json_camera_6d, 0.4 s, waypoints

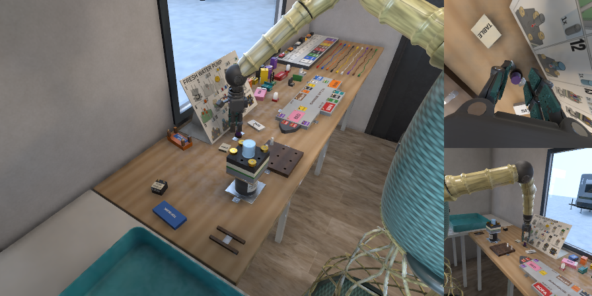R 58 -100 1215, 1 78 62, -13 -62 78, 36. Base. Camera 744, 0 -78 -63
{"arm": {"position": [0.058, -0.100, 1.215], "rotation": [-0.992, 0.088, -0.096, -0.130, -0.617, 0.776], "gripper": 0.036}, "base": [0.000, 0.000, 0.000]}

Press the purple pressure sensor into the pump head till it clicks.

{"arm": {"position": [0.058, -0.084, 1.227], "rotation": [-0.992, 0.087, -0.097, -0.130, -0.618, 0.775], "gripper": 0.036}, "base": [0.000, 0.000, 0.000]}
